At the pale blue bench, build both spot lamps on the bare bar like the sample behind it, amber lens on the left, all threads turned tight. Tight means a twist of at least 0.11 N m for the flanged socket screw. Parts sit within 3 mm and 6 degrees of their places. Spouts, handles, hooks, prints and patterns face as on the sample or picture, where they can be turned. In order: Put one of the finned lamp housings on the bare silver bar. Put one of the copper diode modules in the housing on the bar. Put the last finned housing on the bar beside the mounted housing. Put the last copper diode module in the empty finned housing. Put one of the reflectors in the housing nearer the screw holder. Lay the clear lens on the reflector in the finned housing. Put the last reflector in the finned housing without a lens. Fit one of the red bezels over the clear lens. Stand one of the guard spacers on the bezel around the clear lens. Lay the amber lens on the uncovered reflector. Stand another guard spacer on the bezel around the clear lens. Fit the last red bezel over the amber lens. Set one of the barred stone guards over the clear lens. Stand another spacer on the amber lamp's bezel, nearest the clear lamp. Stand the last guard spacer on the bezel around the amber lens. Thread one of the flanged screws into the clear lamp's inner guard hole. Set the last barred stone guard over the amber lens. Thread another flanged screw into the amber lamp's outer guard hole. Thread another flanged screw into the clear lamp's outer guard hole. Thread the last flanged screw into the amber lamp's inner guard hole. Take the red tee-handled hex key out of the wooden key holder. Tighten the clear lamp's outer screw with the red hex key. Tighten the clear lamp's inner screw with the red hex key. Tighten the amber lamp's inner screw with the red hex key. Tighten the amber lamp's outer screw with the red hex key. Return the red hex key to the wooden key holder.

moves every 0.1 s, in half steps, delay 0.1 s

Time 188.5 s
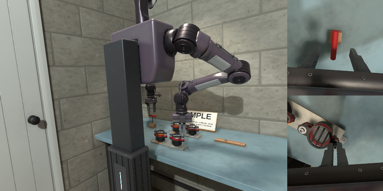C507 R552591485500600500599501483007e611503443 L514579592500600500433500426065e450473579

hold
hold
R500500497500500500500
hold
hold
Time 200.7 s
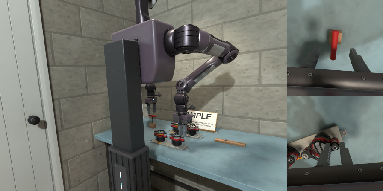C507 R552591485500600500554500416020e610476471 L514578592500600500433500426065e450473579

R499500499500514500500
R500498497500552500500
R500498497500590500500
R500500497500606500500
R499500499501608501500
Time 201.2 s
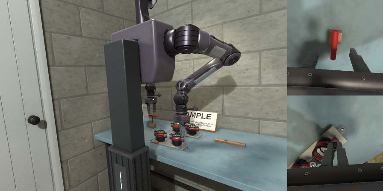C507 R552591484500600500499500400008e612482465 L514579592500600500433500426065e450473579

R500500500501610501497
R500500500500610500500
R500500500500610500500
R501500501501610499500
R501500501501610499500
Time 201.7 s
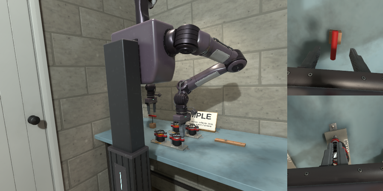C507 R552591484500600500413499451007e614490456 L514578592500600500433500426065e450473579

R501500501503610500500
R503500503503610500500
R503500503501610499500
R504500502501610499500e495520480
R504500502501610499500
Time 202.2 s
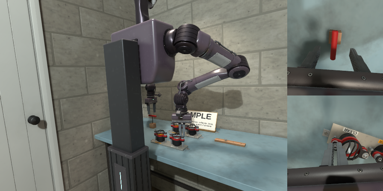C507 R551591484500600500413500550007e613498449 L513578592500600500433500426065e450473579

R506500503501610499500
R507500502501610499500
R507500502501610499500
R506500500501608499500e494516484
R507500499501610499500e500498500
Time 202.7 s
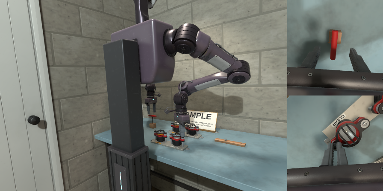C507 R551591484500600501499499600007e611504443 L513579592500600500433500426065e450473579

R507500499500610500500
R507500499499610499500e500500503
R506502497499610499500e500498506
R506502497500608497500e503496506
R506502497500610497500e503498506
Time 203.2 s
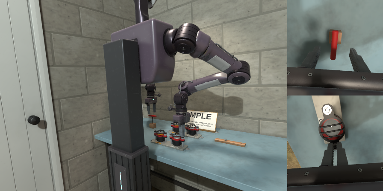C507 R551591485500600500586500551007e611504443 L513579592500600500433500426065e450473579

R504502496500610500500e503496506
R504502496500602500500e503496503
R504502496499564499500
hold
hold
